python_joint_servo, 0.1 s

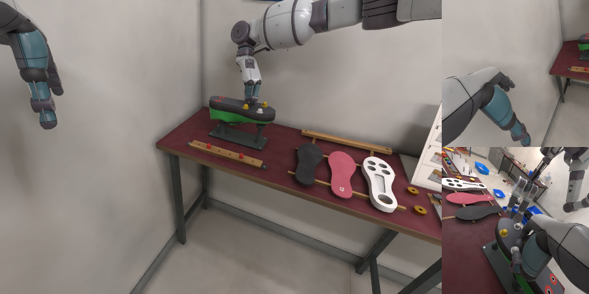R joints 93 37 -102 59 120 -99 -134, 708 -317 157, 0 -1 -100, -90 44 0, 1, tips 23 42 133, 27 73 135, 9 54 80. L joints 34 30 -3 136 32 -115 26, 537 270 336, 0 0 -100, -100 0 0, 119, tips 21 13 152, 30 -130 154, 6 -130 154. Torso joints 554. Base. Camera 86 195 497, 69 -43 -58, -50 -86 4
right.servo_j([1.620, 0.643, -1.782, 1.023, 2.095, -1.723, -2.331])
right.gripper.move(0.001)
right.move_thumb(0.023, 0.042, 0.133)
right.move_index(0.027, 0.073, 0.135)
right.move_middle(0.009, 0.054, 0.080)
left.servo_j([0.586, 0.532, -0.047, 2.374, 0.560, -2.006, 0.449])
left.gripper.move(0.119)
left.move_thumb(0.021, 0.013, 0.152)
left.move_index(0.030, -0.130, 0.154)
left.move_middle(0.006, -0.130, 0.154)
torso.move(0.554)
base.move(0.000, 0.000, 0.000)

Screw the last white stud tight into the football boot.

right.servo_j([1.604, 0.772, -1.735, 1.131, 2.215, -1.459, -1.902])
right.gripper.move(0.000)
right.move_thumb(0.026, 0.056, 0.126)
right.move_index(0.030, 0.060, 0.128)
right.move_middle(0.009, 0.055, 0.079)
left.servo_j([0.595, 0.532, -0.046, 2.378, 0.562, -2.013, 0.451])
torso.move(0.553)
